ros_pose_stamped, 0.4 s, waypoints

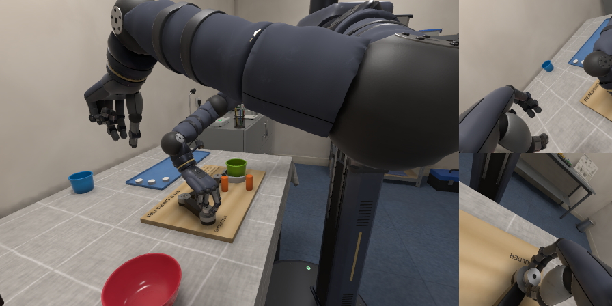R 381 75 803, 0 -1 -100, -84 55 -1, 22, tips 15 28 124, 24 63 125, 7 65 125, -10 43 56, -22 41 51. L 520 240 1075, 10 -9 -99, -76 64 -14, 35, tips 15 -21 125, 24 -72 126, 6 -72 126, -10 -40 66, -21 -39 60. Base. Camera 320 685 1185, -2 -95 -32, -100 2 -2
right_pose: {position: {x: 0.3811, y: 0.0747, z: 0.8026}, orientation: {x: -0.477, y: 0.879, z: -0.003, w: 0.000}}
right_gripper: {position: 0.0215}
right_thumb: {thumb_x: 0.0146, thumb_y: 0.0278, thumb_z: 0.1243}
right_index: {index_x: 0.0239, index_y: 0.0635, index_z: 0.1251}
right_middle: {middle_x: 0.0068, middle_y: 0.0651, middle_z: 0.1254}
right_ring: {ring_x: -0.0099, ring_y: 0.0431, ring_z: 0.0562}
right_little: {little_x: -0.0217, little_y: 0.0414, little_z: 0.0511}
left_pose: {position: {x: 0.5198, y: 0.2404, z: 1.0752}, orientation: {x: -0.422, y: 0.904, z: -0.063, w: 0.029}}
left_gripper: {position: 0.0355}
left_thumb: {thumb_x: 0.0155, thumb_y: -0.0214, thumb_z: 0.1246}
left_index: {index_x: 0.0235, index_y: -0.0720, index_z: 0.1258}
left_middle: {middle_x: 0.0064, middle_y: -0.0718, middle_z: 0.1255}
left_ring: {ring_x: -0.0102, ring_y: -0.0401, ring_z: 0.0657}
left_little: {little_x: -0.0211, little_y: -0.0388, little_z: 0.0595}
base: {forward: 0.0000, left: 0.0000, turn_left: 0.000}

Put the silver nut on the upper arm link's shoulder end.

right_pose: {position: {x: 0.3825, y: 0.0746, z: 0.8033}, orientation: {x: -0.085, y: 0.996, z: 0.001, w: 0.003}}
right_gripper: {position: 0.0065}
right_thumb: {thumb_x: 0.0163, thumb_y: 0.0467, thumb_z: 0.1186}
right_index: {index_x: 0.0218, index_y: 0.0524, index_z: 0.1214}
right_middle: {middle_x: 0.0059, middle_y: 0.0533, middle_z: 0.1204}
right_ring: {ring_x: -0.0100, ring_y: 0.0433, ring_z: 0.0560}
right_little: {little_x: -0.0213, little_y: 0.0414, little_z: 0.0511}
left_pose: {position: {x: 0.5201, y: 0.2408, z: 1.0748}, orientation: {x: -0.422, y: 0.904, z: -0.062, w: 0.029}}
left_thumb: {thumb_x: 0.0155, thumb_y: -0.0207, thumb_z: 0.1246}
left_index: {index_x: 0.0236, index_y: -0.0724, index_z: 0.1257}
left_ring: {ring_x: -0.0103, ring_y: -0.0410, ring_z: 0.0652}
left_little: {little_x: -0.0207, little_y: -0.0388, little_z: 0.0595}
